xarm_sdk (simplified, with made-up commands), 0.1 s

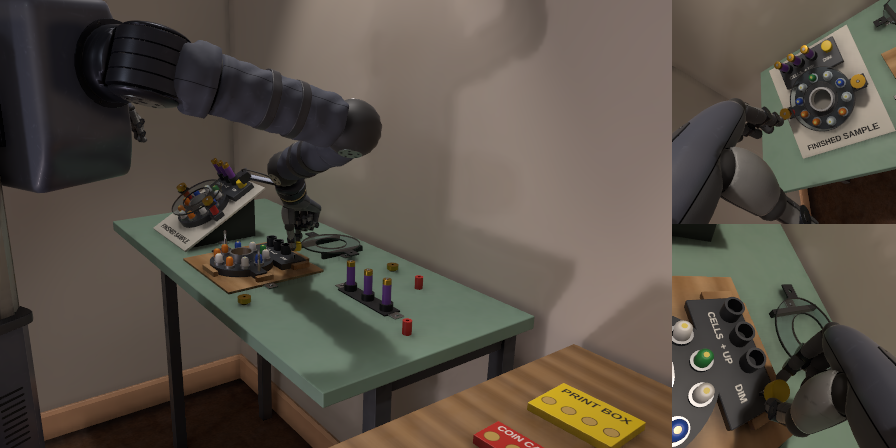R 570 -121 62, 0 0 -100, 97 26 0, 9, tips 15 29 124, 15 62 125, 7 45 63, -10 42 57, -22 41 51. L 461 316 273, 1 0 -100, -99 17 -1, 96, tips 15 12 123, 21 -106 124, 4 -106 125, -13 -107 122, -28 -104 102. Base. Camera -576 -920 526, 82 49 -29, 52 -86 1
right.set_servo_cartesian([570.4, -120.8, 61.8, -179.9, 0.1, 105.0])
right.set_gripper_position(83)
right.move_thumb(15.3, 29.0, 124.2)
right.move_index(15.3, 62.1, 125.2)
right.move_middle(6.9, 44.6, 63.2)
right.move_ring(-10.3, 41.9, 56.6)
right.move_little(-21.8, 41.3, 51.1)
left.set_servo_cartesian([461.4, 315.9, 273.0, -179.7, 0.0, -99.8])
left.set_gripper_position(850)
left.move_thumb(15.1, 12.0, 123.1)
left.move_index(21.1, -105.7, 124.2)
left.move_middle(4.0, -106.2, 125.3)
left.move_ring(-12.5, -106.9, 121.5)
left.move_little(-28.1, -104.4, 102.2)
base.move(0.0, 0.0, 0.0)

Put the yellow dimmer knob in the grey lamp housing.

right.set_servo_cartesian([569.4, -117.3, 59.6, -180.1, 0.0, 105.0])
right.set_gripper_position(0)
right.move_thumb(16.9, 42.8, 120.4)
right.move_index(17.0, 49.9, 121.3)
right.move_middle(6.9, 44.7, 63.2)
right.move_ring(-10.5, 42.0, 56.7)
right.move_little(-21.7, 42.1, 50.3)
left.set_servo_cartesian([461.2, 315.0, 273.4, -179.7, 0.0, -99.8])
